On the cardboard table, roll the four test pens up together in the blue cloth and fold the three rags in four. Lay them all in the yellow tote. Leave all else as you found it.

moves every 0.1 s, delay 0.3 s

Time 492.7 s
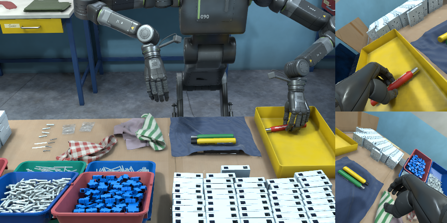C532 R493658533514599497511495401031t515524624i521569625m504569625r487570621l472572609e418594601 L612694536486599499492500600017t516470624i521437626m504439626r487441622l472442610e673627614

L486472500496502499500
L481473500495503499500
L476475500494503500500
L470483499493503500500
L465492498492503500500t498486495
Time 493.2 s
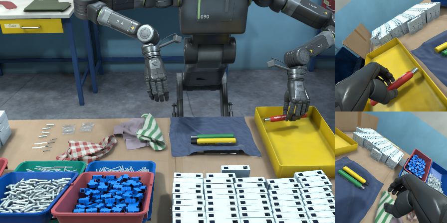C532 R493658533514599497511495401031t515524624i521569625m504569625r487570621l472572609e418594601 L608681536486599495494504600017t516470624i521437626m504439626r487441622l472442610e673624613

L461498498492503500500e482522483
L459500498491503500500e479523482
L458500497491503500500e476524483
L459500497491503500500e474525485
L460500497491503500500e473524487
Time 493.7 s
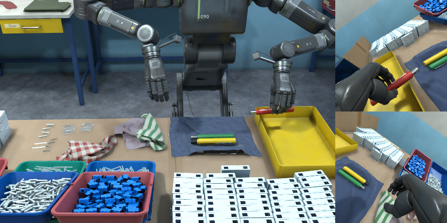C532 R493658533514599497511495401031t515524624i521569625m504569625r487570621l472572609e418594601 L589676535486597482500519598018t515471624i521438626m504439626r487441622l472442610e666633605

L460501498491503501500e472523487
L460500498491503501500e471521488
L461502498491503500500e470521489
L462504497492503500500e469519491
L465509498493502500500e471518494
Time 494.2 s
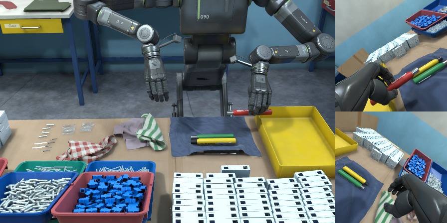C532 R493658533514599497511495401031t515524624i521569625m504569625r487570621l472572609e418594601 L570676533484594469504532595018t515471624i521438626m504439626r487441622l472442610e652645599

L467513498494502501500e472516497
L469516499494502501500e474516499
L471517498494502501500e475514499
L473518499495501500500
L479515499496501500500
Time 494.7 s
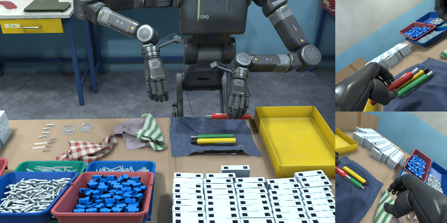C532 R492658533514599497511495401031t515524624i521569625m504569625r487570621l472572609e418594601 L551681531482589458508544589018t515471624i521438626m504439626r487441622l472442610e637654596

L486514499
L494513499
L498513499
L501512499
L501511500
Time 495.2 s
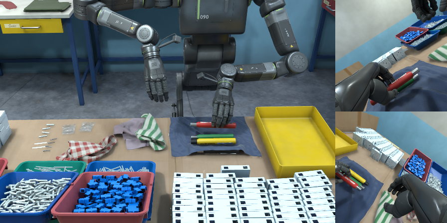C532 R492658533514599497511495401031t515524624i521569625m504569625r487570621l472572609e418594601 L539689530481586452509550586018t515471624i521438626m504439626r487441622l472442610e627659597

hold
L501502501
L501499500
hold
hold
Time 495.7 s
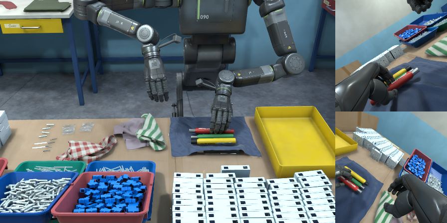C532 R493658533514599497511495401031t515524624i521569625m504569625r487570621l472572609e418594601 L539695530481586452509550586018t515471624i521438626m504439626r487441622l472442610e626661598

hold
L501500500t498486496m500503499
L501501500499500500500
hold
hold
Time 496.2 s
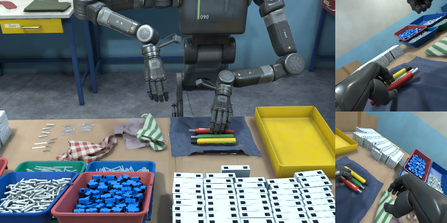C532 R492658533514599497511495401031t515524624i521569625m504569625r487570621l472572609e418594601 L539695530481586452509550586018t515471624i521438626m504439626r487441622l472442610e627661598

hold
Lt499493498i500504499m500502499r500502499
L501500501t501500500i500500501m500501500r500501500
Lt500501500i500499500m500499500r500499500l500499500
Lt500501500i500498500m500498500r500498500l500498500
L501499500l500498500
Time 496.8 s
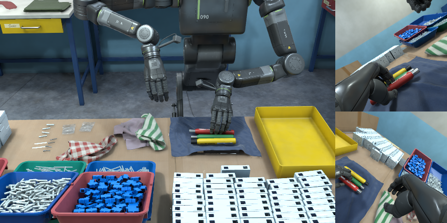C532 R492658533514599497511495401031t515524624i521569625m504569625r487570621l472572609e418594601 L539695530481585452509551586020t515472624i521437626m504439626r487441622l472442610e626661598

hold
Lt500501500i500498500m500497500r500497500l500497500
hold
hold
hold
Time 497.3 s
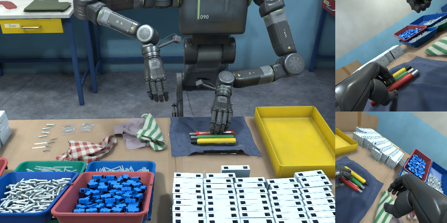C532 R492658533514599497511495401031t515524624i521569625m504569625r487570621l472572609e418594601 L539695530481585452509551586022t515473624i521435626m504437626r487438622l472440610e626661599

hold
hold
hold
hold
R502501497501499500500 L501492502502500500500t500501500i500498500m500498500r500499500l500499500
